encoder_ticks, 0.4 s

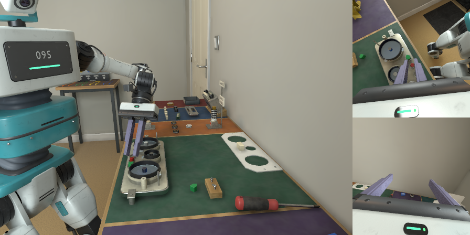R joints 41 53 26 139 -103 83 17, 428 -272 496, 91 41 -7, 42 -90 11, 128. L joints 44 64 -59 133 83 -63 154, 330 113 58, 5 -56 -83, -100 -9 0, 21. Torso joints 336. Base. Camera 737 -504 395, -35 89 -29, 93 36 -3
2511,2657,2341,3628,879,2991,2241,128,2548,2780,1378,3557,2990,1337,3803,21,336,0,0,2048

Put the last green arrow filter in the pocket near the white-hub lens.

2512,2658,2341,3627,880,2991,2242,128,2714,2609,1344,3368,3052,1163,3724,21,336,0,0,2048
